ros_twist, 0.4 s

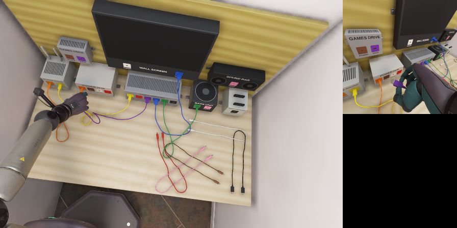R 642 93 201, 32 31 -89, 68 -73 -1, 4, tips 19 33 106, 18 60 108, 7 45 62, -10 43 56, -22 42 51. Base. Camera 310 -265 1158, 33 -6 -94, 12 -99 11

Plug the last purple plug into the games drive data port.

twist: {linear: {x: 0.058, y: 0.024, z: 0.006}, angular: {x: 0.00, y: -0.01, z: -0.72}}
gripper: {position: 0.000}
thumb: {thumb_x: -0.003, thumb_y: -0.024, thumb_z: 0.013}
index: {index_x: -0.003, index_y: 0.020, index_z: 0.014}
middle: {middle_x: 0.000, middle_y: 0.002, middle_z: -0.003}
ring: {ring_x: -0.002, ring_y: 0.003, ring_z: -0.002}
little: {little_x: 0.000, little_y: 0.000, little_z: 0.000}
cmd_vel: {linear: {x: 0.000, y: 0.000}, angular: {z: 0.000}}
